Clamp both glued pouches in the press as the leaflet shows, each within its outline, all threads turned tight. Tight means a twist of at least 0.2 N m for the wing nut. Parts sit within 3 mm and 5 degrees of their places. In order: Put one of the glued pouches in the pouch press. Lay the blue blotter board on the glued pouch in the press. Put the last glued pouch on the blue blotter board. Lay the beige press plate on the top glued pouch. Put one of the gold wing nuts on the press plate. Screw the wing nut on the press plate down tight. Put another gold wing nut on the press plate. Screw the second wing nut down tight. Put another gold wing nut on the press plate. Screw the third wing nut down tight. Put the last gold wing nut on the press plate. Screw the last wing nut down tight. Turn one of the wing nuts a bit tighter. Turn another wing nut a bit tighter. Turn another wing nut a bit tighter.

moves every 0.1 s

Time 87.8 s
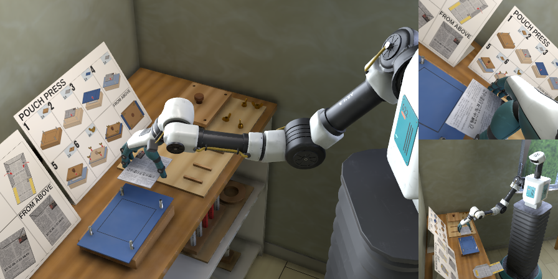C539 R450772553499600500409499542096t515487622i521600625m504601626r488599621l472596607e551733529

R477502453
R482506455501500501500
R487509457
R492510464500501502500
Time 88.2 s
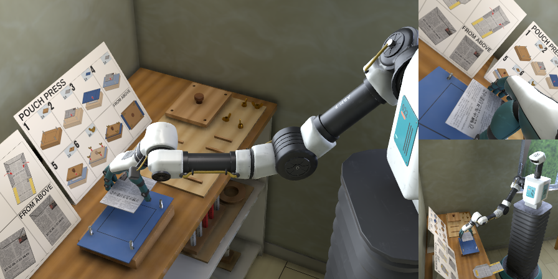C539 R441775534499600502409498541096t515487622i521600625m504601626r488599621l472596607e544728515

R496508474
R499505486
R500501495
hold
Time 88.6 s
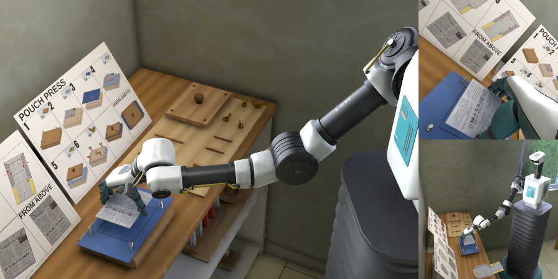C539 R440778527498600502409497542096t515487622i521600625m504601626r488599621l472596607e544727511

hold
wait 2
R502498499
R502498500
R502498500
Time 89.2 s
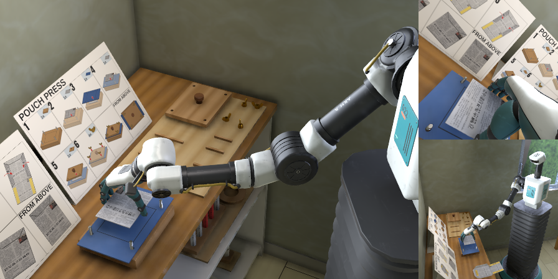C539 R440778527497600501409497542096t515487622i521600625m504601626r488599621l472596607e544727511

hold
hold
R500507500
R499517501
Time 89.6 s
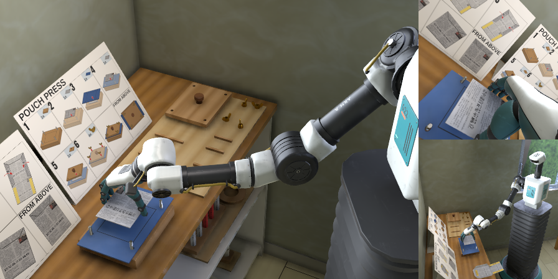C539 R440779527497600501409497542096t515487622i521600625m504601626r488599621l472596607e544727511

R500521501
R500519500
R501515499
R501509499
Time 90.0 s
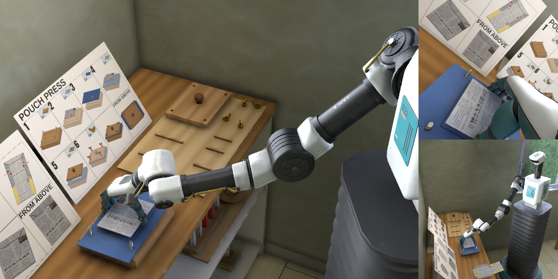C539 R440788528498600501409497542096t515487622i521600625m504601626r488599621l472596607e542725512

R502504499
hold
hold
hold
Rt500502501i500499501
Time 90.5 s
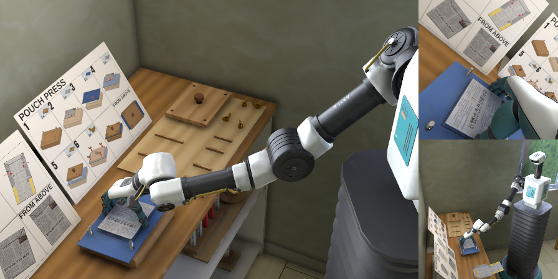C539 R440790528497600501409497542096t515487622i521600625m504601626r488599621l472596607e542725512

Rt500501500i500499500
Rt500499500i500501500m500501500r500501500l500501500
Rt500497499i500503500m500504500r500504500l500503499
Rt500496498i500504499m500506499r500506500l500505498
